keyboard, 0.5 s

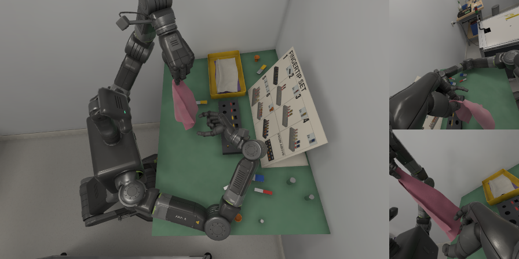R -70 645 345, -98 18 9, 9 0 100, 39, tips 15 10 125, 15 84 125, 6 44 74, -10 40 66, -21 39 60. L -123 451 405, -12 99 -7, -51 0 86, 0, tips 14 -38 125, 17 -52 126, 6 -45 63, -10 -43 56, -22 -42 51. Base. Camera 846, -13 89 45, 99 14 0

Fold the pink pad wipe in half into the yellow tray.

R> a3 r3 s1 L> a1 r2 B 0 -1 0.0
